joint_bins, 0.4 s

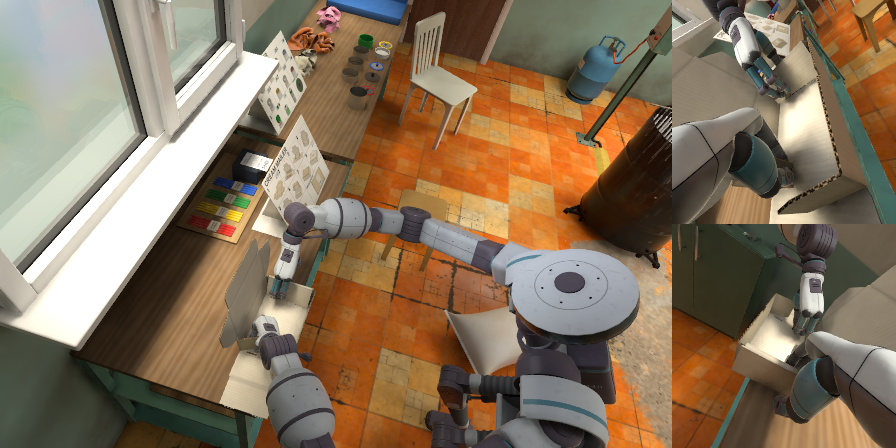R joints 98 31 -50 79 88 -82 -49, 843 -107 43, 0 -1 -100, 9 100 -1, 48, tips 21 39 152, 30 106 155, 6 110 155. L joints 127 45 -102 96 79 -37 -13, 854 118 23, 29 12 -95, -43 90 -2, 0, tips 21 -44 152, 26 -60 153, 6 -61 153. Torso joints 269. Base. Camera 629 639 1328, 8 -64 -77, -95 -27 13

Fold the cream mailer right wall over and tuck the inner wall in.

128 129 128 128 128 128 128 97 128 128 128 128 128 128 128 128 128 128 128 128 128 128 128 128 0 128 128 128 128 128 128 128 128 128 128 128 128 128
